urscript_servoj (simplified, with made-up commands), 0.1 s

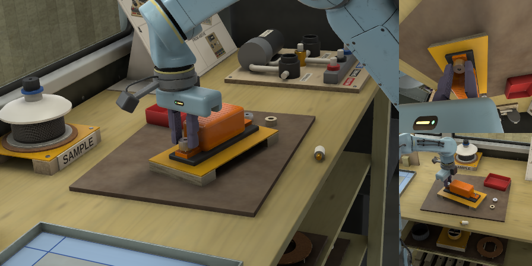R joints -27 32 -47 96 5 74 55, 563 -48 930, 0 0 -100, 97 -24 1, 23. Torso joints 395. Camera 96 807 1331, 42 -83 -38, -90 -43 -6
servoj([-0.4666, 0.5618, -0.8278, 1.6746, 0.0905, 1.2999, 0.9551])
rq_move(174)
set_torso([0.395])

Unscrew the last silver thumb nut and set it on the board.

servoj([-0.4023, 0.5210, -0.7025, 1.6793, 0.0241, 1.2651, 0.6402])
rq_move(188)
